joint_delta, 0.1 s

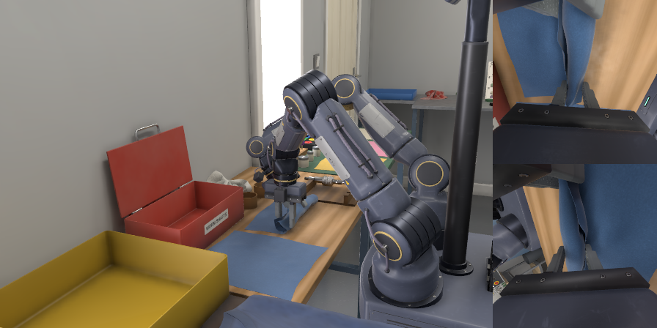R joints -7 49 5 78 -13 92 -68, 427 -130 28, -59 0 -81, 81 0 -59, 38. L joints -25 42 12 98 -30 57 -35, 419 -16 24, 0 0 -100, -100 0 0, 28. Torso joints 422. Camera -61 1112 560, 45 -85 -28, -89 -46 -4

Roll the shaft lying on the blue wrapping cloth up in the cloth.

R500498500503500499500515 L500500500499500500500500
